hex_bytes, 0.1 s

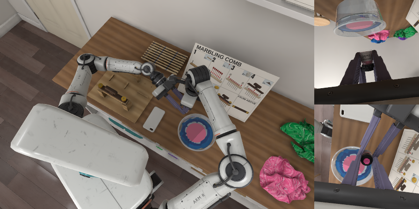R 138 781 324, 0 100 0, 45 0 89, 30. L 136 817 324, 68 33 -65, 69 0 72, 30. Base. Camera 993, 0 92 39, 100 0 0

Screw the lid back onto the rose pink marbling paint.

7FD7FE8058027FFA54CE2800800800800800800FFF800800800
